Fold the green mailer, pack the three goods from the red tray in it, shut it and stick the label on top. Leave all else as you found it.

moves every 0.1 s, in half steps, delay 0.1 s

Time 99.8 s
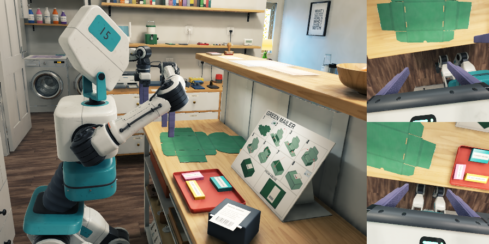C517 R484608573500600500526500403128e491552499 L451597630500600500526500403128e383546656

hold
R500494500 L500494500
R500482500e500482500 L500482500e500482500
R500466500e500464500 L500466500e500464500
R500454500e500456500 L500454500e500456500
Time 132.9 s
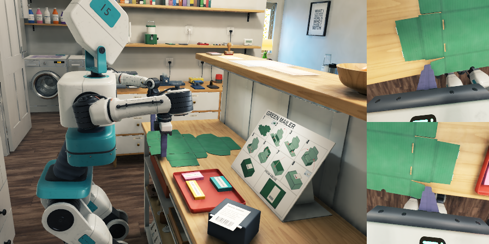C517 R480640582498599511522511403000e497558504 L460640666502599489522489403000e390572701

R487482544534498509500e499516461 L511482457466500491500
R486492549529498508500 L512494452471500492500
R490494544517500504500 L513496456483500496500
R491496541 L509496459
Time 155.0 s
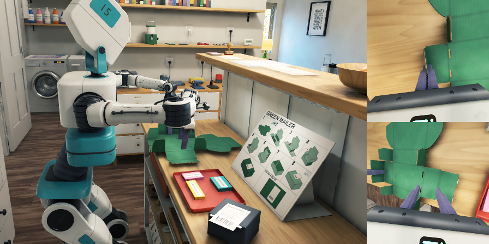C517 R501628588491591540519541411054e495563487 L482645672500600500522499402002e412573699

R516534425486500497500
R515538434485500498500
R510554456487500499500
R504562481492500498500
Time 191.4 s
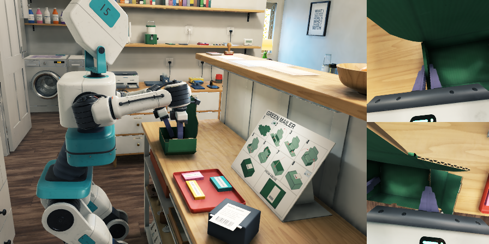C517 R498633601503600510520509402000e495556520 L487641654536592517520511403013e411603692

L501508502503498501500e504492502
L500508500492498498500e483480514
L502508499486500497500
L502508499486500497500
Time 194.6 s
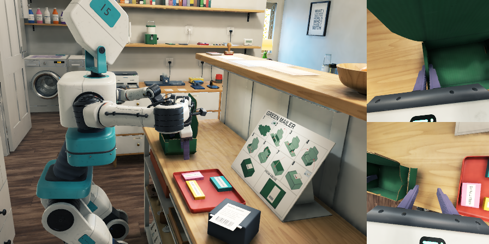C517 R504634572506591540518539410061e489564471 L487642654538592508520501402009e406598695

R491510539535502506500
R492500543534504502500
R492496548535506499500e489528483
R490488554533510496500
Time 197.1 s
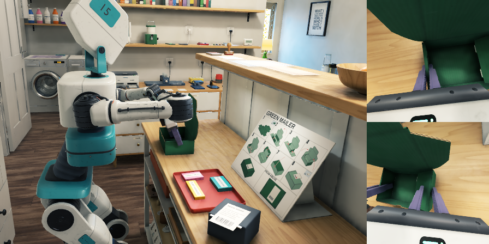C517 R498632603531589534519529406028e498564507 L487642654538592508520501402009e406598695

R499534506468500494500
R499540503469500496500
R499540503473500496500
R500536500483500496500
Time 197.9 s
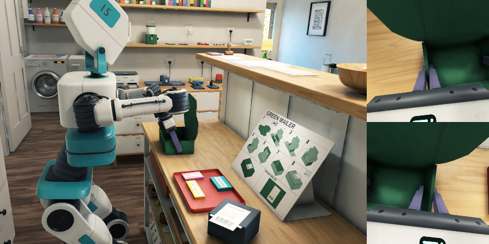C517 R498642603537593508520501402029e494564528 L487642654538592508520500402009e406598695

hold
hold
R505506492497500499471
hold
hold
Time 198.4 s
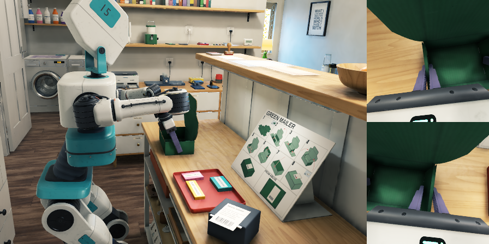C517 R498642603537593509520502402029e495564526 L487642654538592508520500402009e406599695

hold
hold
hold
hold
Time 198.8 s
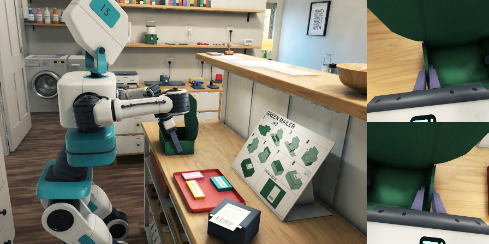C517 R498642602536593510520503402021e495564525 L487642653538592508520500402009e406599695

R504512495
R504514495
R504518495
R504520495
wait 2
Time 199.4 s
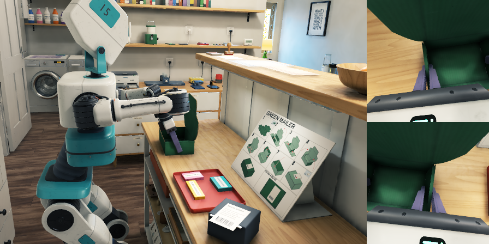C517 R498642602536593510520502402020e495564525 L487642653538592508520500402009e406599695

R502514496
R502506496
R502502496
R502500496
hold
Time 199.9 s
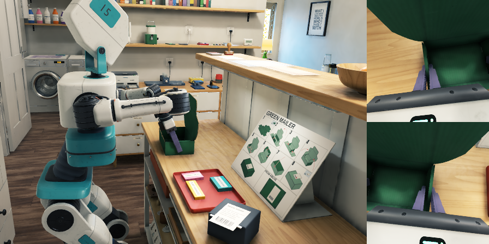C517 R498642602536593509520502402015e495564525 L487642654538592508520500402009e406599695

R501500502
hold
R501502502
R501506502
R501512502
R501516502
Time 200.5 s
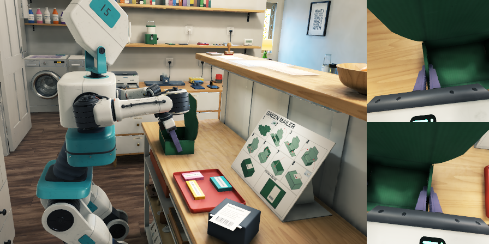C517 R498642601537593507520500402009e495563526 L487642654538592508520500402009e406598695

R501522502
hold
hold
hold
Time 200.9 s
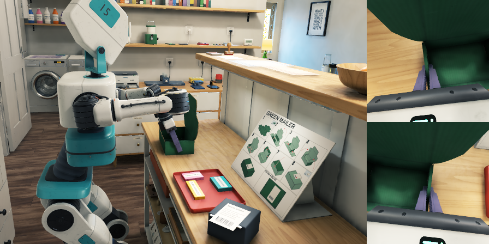C517 R498642601537593507520500402009e495564526 L487642654538592508520500402009e406598695

hold
R500514500490500499500
R501508497482500497500
R501508497475500495500
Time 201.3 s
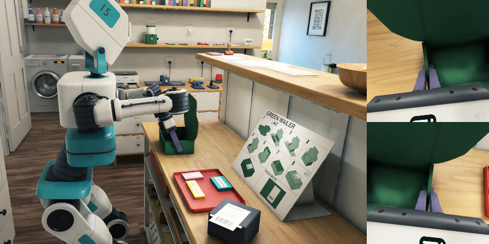C517 R498642601538593505520497402009e494564527 L487642654538592508520501402009e406598695

R502508496472500494500
R501508497479502497500e484494541
R501506497489502498500
R500506500503500501500
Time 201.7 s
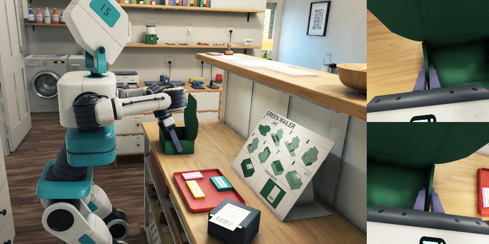C517 R498642601539592495520486403015e492563534 L487642654538592508520501402009e406598695

R501506502514500503500
R501506502514500503500
R501506502511502502500
R501504502
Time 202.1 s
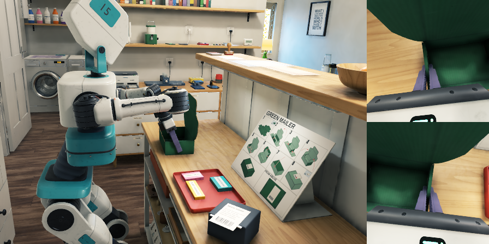C517 R498642601537593506520499402009e494563528 L487642654538592508520501402009e406598695

hold
R501504502500500500500
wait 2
L500502500
R502502496 L501500494
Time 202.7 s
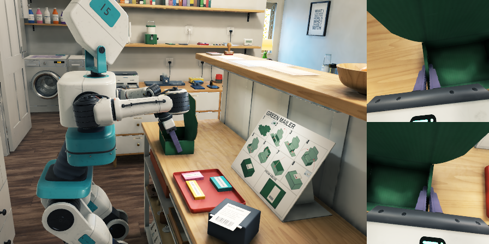C517 R498642601537593507520500402009e495564526 L487642654538592508520501402009e406598695

R507500470 L506500468
R514500441e511488443 L513500439
R519500429 L518500427
R516500428 L515500426
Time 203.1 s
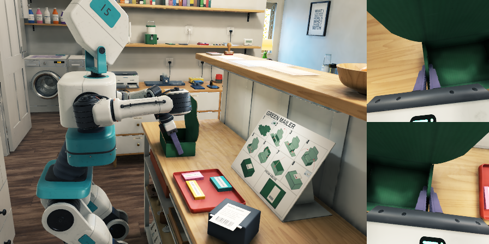C517 R500642593537593508520500402009e496562520 L489642646537592509520501402009e412602692

R514500429 L515500426e566512465
R516500428 L515500426e565492472
R516500428 L516500428e565482472
R513500435 L514500432e561480473
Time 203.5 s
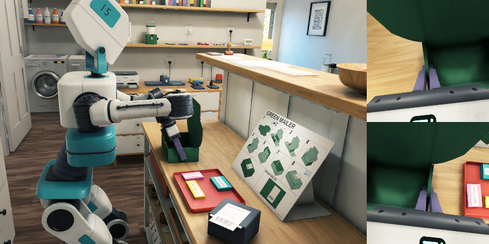C517 R503642577537593508520500402009e497561503 L492642630537592509520501402009e427605684

R509500461 L507500460e536484482
R502500489 L501500487
hold
hold
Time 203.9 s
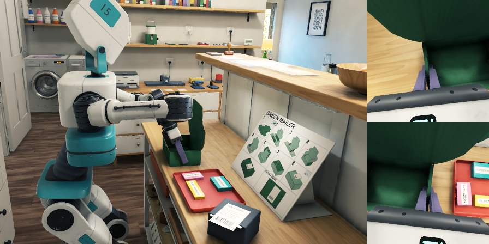C517 R504642570537593508520500402009e496561494 L493642623537592508520501402009e436602680

R502500499500500500540 L501500497500500500529
R502500499500500500540
R500500500500500500540
R498500501500502500540
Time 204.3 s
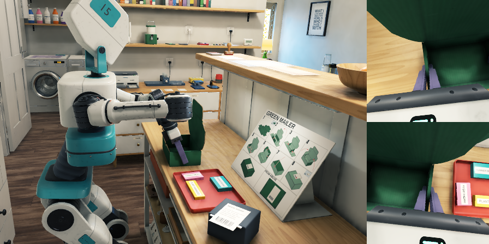C517 R504642570537593508520500402023e496561494 L494642622537592508520500402009e436602680

R500502500500502500540
R500502500500500500540
R500500500500500500540
R500500500500500500540
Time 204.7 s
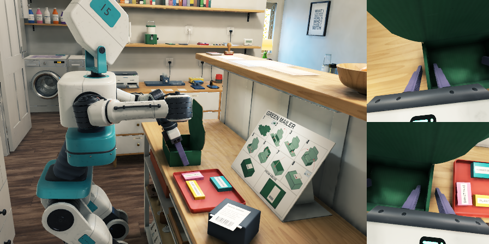C517 R504642570537593507520500402059e496561494 L494642622537592508520500402038e436602680

R500500500500500500540
hold
hold
hold
hold
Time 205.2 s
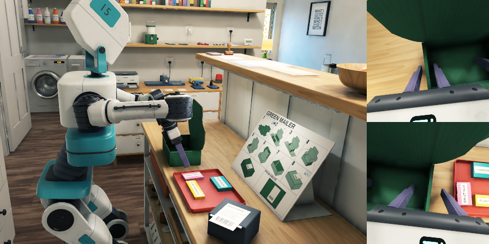C517 R504642570537593507520500402089e496561494 L494642622537592508520500402038e436602680

hold
R500492500 L500492500
R502448499 L500452500e520454509
R507404493 L500410500e533412515
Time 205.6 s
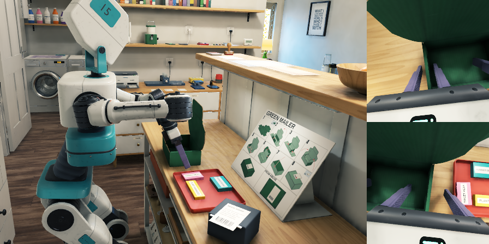C517 R504642570537593507520500402110e496560494 L494641622537592508520500402038e436602680

R526404469498498504500 L499392506e526392519
R548430441496498509500 L499396510501502502500e514390517
R566464422498498511500 L499418520502510506500e492408521
R574492412497496514500 L497442533500520512500e472440527
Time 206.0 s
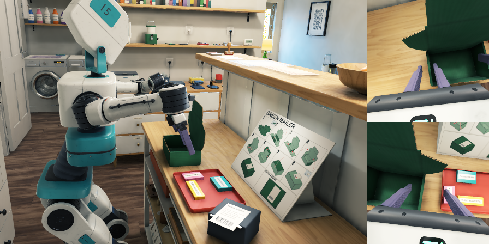C517 R510623563534594507521499402110e492552484 L493620623538592508519501402038e441580684

R577504408497496514500 L496462543500528514500e466468524
R577504408496496512500 L495474548501532516500
R576506407495496515500 L495480551502532518500
R573514410495496515500 L495482555502532518500
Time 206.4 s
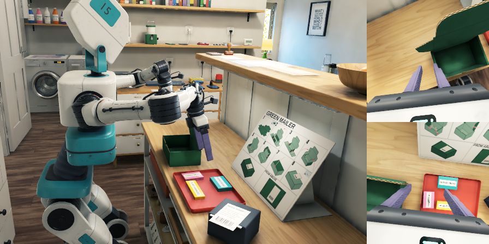C517 R527622543524597506524500403110e486555468 L492610632529596502500502400038e434571690

R559546429496498509500e495514489 L493482556502534518500e474480514
R540572451e498532489 L493480556501534516500e476476511
R523550476 L494480558502534515500e485480507
R507518493 L494484554502530515500e489476502
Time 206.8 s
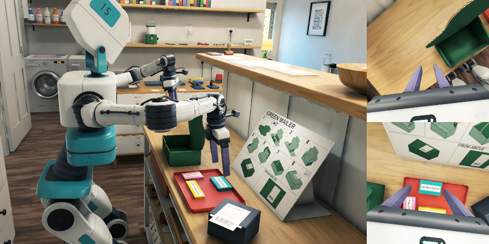C517 R539631527516599505526501403110e484560463 L491605644516599497474501403038e429568693

L494490532502518511500e494480502
L498496511502506503500
hold
L500502500
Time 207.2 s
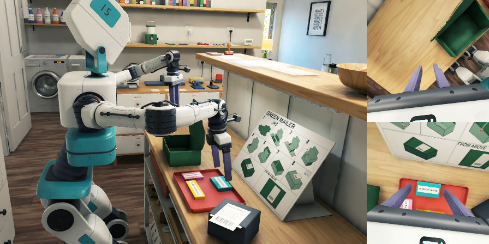C517 R540633526517599505526500403110e484562463 L490603652508600496460499408038e427564693

hold
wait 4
R500498500
hold
hold
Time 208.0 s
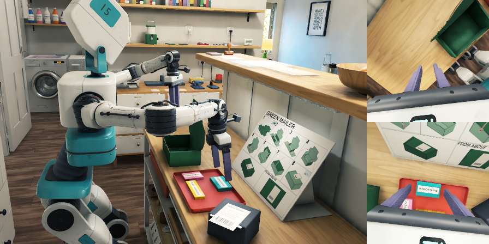C517 R540633526517599504526500403110e484562463 L490603652508600496460500408038e427564693

hold
R498522497
R496544493
R497554495
